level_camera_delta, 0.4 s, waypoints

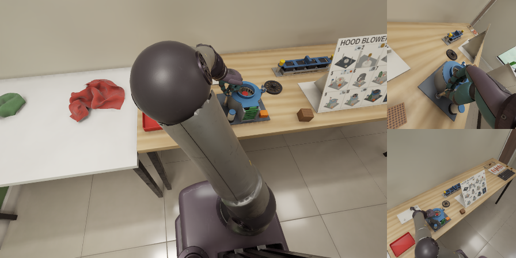R 143 543 516, 5 100 2, 93 -6 37, 4, tips 16 37 124, 23 53 122, 6 59 125, -10 43 56, -22 42 51. Base. Camera 646, 0 85 52, 100 0 0

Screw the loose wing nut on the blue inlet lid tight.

R504501500500625499496t501523490i499497499m499487493r500500499l500500500 B500500500
